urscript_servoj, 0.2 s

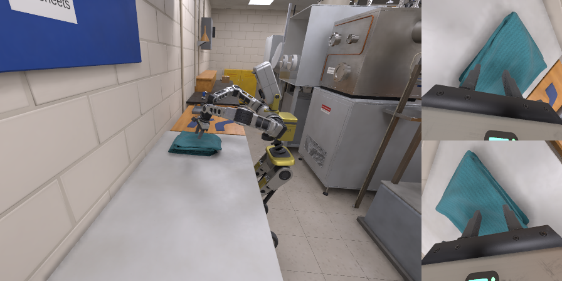R joints 120 34 -115 95 -78 63 -91, 532 -123 1004, 34 15 -93, -48 -82 -31, 48. L joints 117 33 -112 92 -77 64 -97, 541 117 1004, 33 -18 -93, 41 -86 31, 48. Torso joints 357. Base. Camera 414 1322 1501, 3 -91 -41, -100 -5 4
servoj([2.0968, 0.5926, -2.0104, 1.6530, -1.3536, 1.0980, -1.5822]) # right
rq_move(144) # right
servoj([2.0419, 0.5842, -1.9496, 1.5981, -1.3520, 1.1186, -1.6977]) # left
rq_move(144) # left
set_torso([0.357])
set_base([0.000, 0.000, 0.0000])

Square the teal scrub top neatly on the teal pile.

servoj([2.0504, 0.5641, -1.9874, 1.5427, -1.3367, 1.1015, -1.7596]) # right
servoj([2.0096, 0.5471, -1.9453, 1.4787, -1.3151, 1.1169, -1.8896]) # left
set_torso([0.356])
set_base([0.000, 0.000, -0.0003])
